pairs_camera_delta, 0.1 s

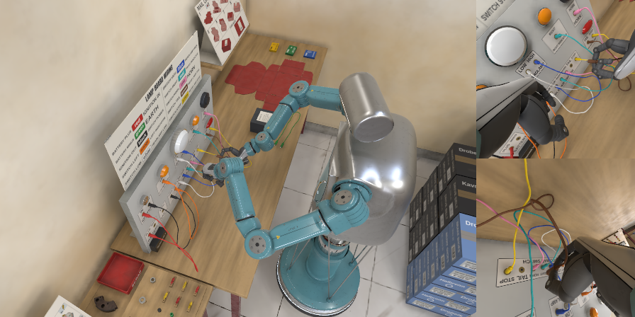R -88 -8 1545, -96 -18 19, -17 98 10, 1, tips 18 35 106, 19 56 108, 7 45 63. L -100 96 1398, -1 64 77, 80 47 -38, 12, tips 18 -28 107, 17 -66 108, 6 -43 74. Base. Camera 1329, 0 -64 -77

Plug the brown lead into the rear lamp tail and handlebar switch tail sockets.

R: position x=-42 y=+9 z=+34 rotation rx=+0.0 ry=+3.0 rz=+2.0 grip=-1 thumb thumb_x=+2 thumb_y=+18 thumb_z=-11 index index_x=+4 index_y=-18 index_z=-13 middle middle_x=+0 middle_y=+0 middle_z=+0 | L: position x=+0 y=+0 z=+0 rotation rx=+0.0 ry=+0.0 rz=+0.2 grip=-1 thumb thumb_x=+0 thumb_y=+0 thumb_z=+0 index index_x=+0 index_y=+0 index_z=-1 middle middle_x=+0 middle_y=-1 middle_z=+0 | base forward=+0 left=+0 turn_left=+0.0
